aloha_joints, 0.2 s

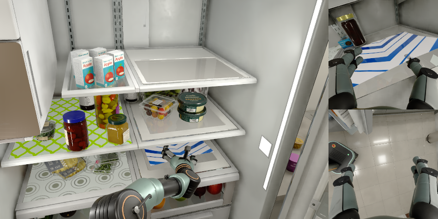R joints 41 124 94 -53 105 -124, 309 -499 1140, 40 5 -92, 58 -78 21, 126, tips 0 -75 146, 12 74 147, -12 74 147. L joints -14 142 108 -142 44 9, 641 516 1055, 82 53 -22, 46 -84 -29, 94, tips 0 56 146, 12 -55 147, -12 -56 147. Torso joints 442. Camera -135 171 1696, 78 42 -46, 49 -87 4
[-0.236, 2.480, 1.878, -2.486, 0.771, 0.161, 0.74, 0.000, 0.056, 0.146, 0.012, -0.055, 0.147, -0.012, -0.056, 0.147, 0.711, 2.158, 1.645, -0.918, 1.827, -2.163, 1.00, 0.000, -0.075, 0.146, 0.012, 0.074, 0.147, -0.012, 0.074, 0.147, 0.442]

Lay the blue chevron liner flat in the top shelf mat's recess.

[-0.182, 2.390, 1.875, -2.516, 0.719, -0.120, 0.61, 0.000, 0.049, 0.146, 0.012, -0.043, 0.147, -0.012, -0.045, 0.147, 0.712, 2.158, 1.646, -0.918, 1.828, -2.162, 1.00, 0.000, -0.075, 0.146, 0.012, 0.074, 0.147, -0.012, 0.074, 0.147, 0.442]
